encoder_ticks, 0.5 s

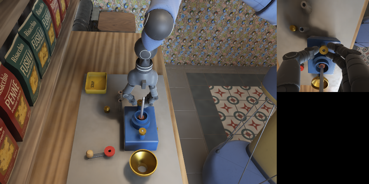R joints 118 36 -121 104 -72 18 -9, 774 -223 134, 0 0 -100, -96 28 0, 20, tips 0 -22 175, 15 21 177, -15 19 176. Torso joints 591. Camera 1049 344 843, -29 -63 -72, -93 36 7
3393,2458,676,3229,1232,2256,1947,20,0,-22,175,15,21,177,-15,19,176,591

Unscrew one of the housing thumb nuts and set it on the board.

3362,2473,726,3227,1191,2235,2521,0,0,14,156,15,-9,164,-15,-8,164,592
